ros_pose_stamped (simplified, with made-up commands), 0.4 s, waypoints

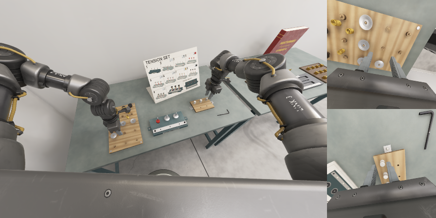R 677 -307 57, 0 0 -100, -94 -33 0, 29. L 391 262 68, 0 0 -100, -94 -34 0, 50. Base. Camera 124 2 644, 59 2 -81, 3 -100 0
right_pose: {position: {x: 0.6769, y: -0.3074, z: 0.0567}, orientation: {x: -0.817, y: 0.577, z: 0.000, w: 0.000}}
right_gripper: {position: 0.0290}
left_pose: {position: {x: 0.3909, y: 0.2622, z: 0.0675}, orientation: {x: 0.817, y: -0.576, z: 0.002, w: 0.000}}
left_gripper: {position: 0.0498}
base: {forward: 0.0000, left: 0.0000, turn_left: 0.000}

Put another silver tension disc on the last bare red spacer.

right_pose: {position: {x: 0.6767, y: -0.3076, z: 0.0569}, orientation: {x: -0.817, y: 0.577, z: 0.000, w: 0.000}}
left_pose: {position: {x: 0.3730, y: 0.3109, z: 0.0533}, orientation: {x: 0.818, y: -0.576, z: 0.000, w: -0.001}}
